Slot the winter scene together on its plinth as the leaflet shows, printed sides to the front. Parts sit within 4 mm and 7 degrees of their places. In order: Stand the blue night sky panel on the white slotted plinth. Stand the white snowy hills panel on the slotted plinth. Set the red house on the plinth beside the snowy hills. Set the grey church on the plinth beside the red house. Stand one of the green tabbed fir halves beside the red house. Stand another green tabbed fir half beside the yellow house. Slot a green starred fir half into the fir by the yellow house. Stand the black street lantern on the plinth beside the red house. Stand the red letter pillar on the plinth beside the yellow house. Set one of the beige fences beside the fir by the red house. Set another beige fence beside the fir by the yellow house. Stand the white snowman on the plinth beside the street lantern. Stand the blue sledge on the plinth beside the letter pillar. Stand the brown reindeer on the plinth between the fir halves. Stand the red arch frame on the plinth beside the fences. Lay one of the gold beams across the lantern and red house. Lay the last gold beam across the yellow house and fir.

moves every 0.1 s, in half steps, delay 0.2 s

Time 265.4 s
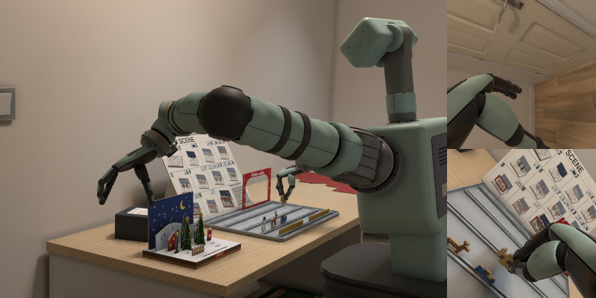C507 R553596748496600503416495554000t513533604i518543606m503545605e647559724 L456564565504593463598503519080t513510603i518411604m503410605e505514516

R446498411
R446502411
R443504413e425540487
R443506413
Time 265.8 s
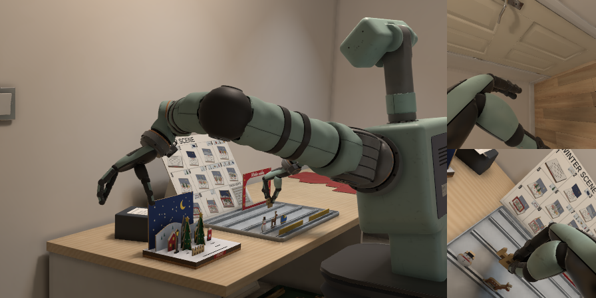C507 R540596729496600503416495554000t513533604i518543606m503545605e633565724 L456564565504593463598503519080t513510603i518411604m503410605e505514515

R446508411
R446510411
R445512413
R445514413
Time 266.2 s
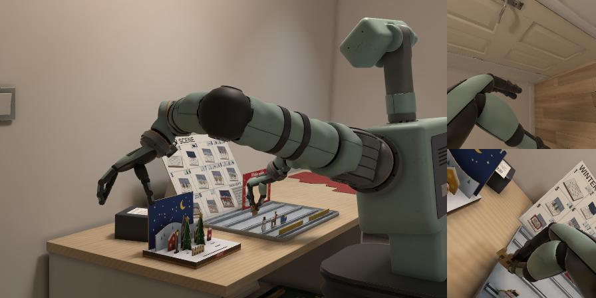C507 R527598709496600503416495554000t513533604i518544606m503545605e616572719 L456564565504593463598503519080t513510603i518411604m503410605e505514515

R445514413
R445512413
R447512415
R454514424
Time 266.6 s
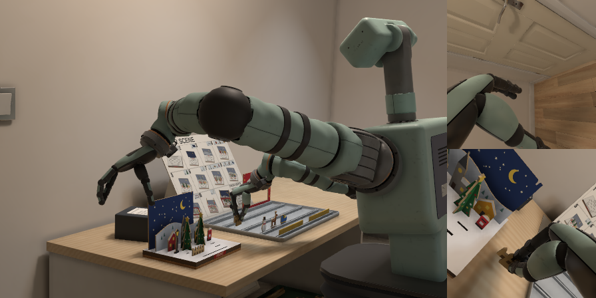C507 R515602690496600503416495554000t513533604i518544606m503545605e598578709 L456564565504593463598503519080t513510603i518411604m503410605e505514515

R463514437
R476518459
R488518479
R497510492
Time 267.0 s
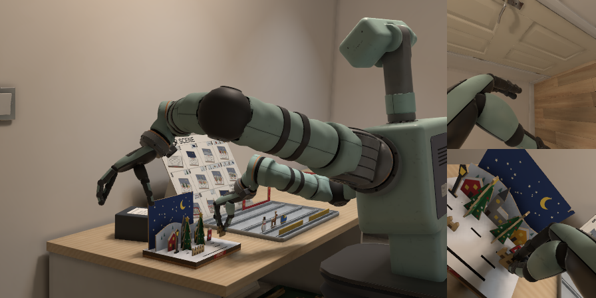C507 R504606675496600503416495554000t513533604i518544606m503545605e588580700 L456564564504593463598503519080t513510603i518411604m503410605e505514515

R502502498
hold
hold
hold
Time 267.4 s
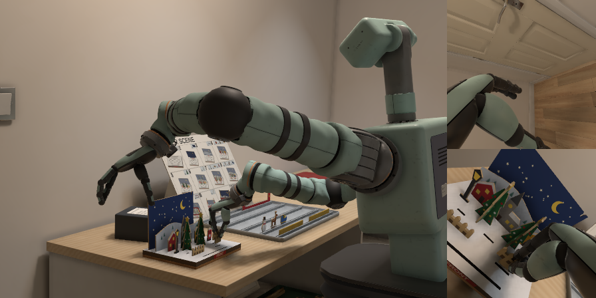C507 R503608673496600503416495553000t513533604i518544606m503545605e587581698 L456564565504593463598503519080t513510603i518411604m503410605e505514515

hold
R504498502
R506498503
hold
R504496502
hold
